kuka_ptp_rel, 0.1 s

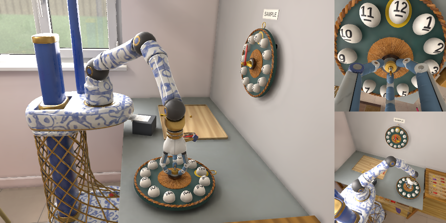R joints 39 58 -25 80 32 49 24, 394 -443 74, 4 2 -100, -15 -99 -2, 32, tips 0 -24 146, 21 12 147, -20 12 146. Torso joints 583. Base. Camera 258 -1267 660, 11 92 -38, 99 -11 3

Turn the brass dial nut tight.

PTP_REL {A1 1.44, A2 -0.21, A3 2.43, A4 -0.53, A5 -3.01, A6 0.05, A7 -9.67}
GRIP(32.2)
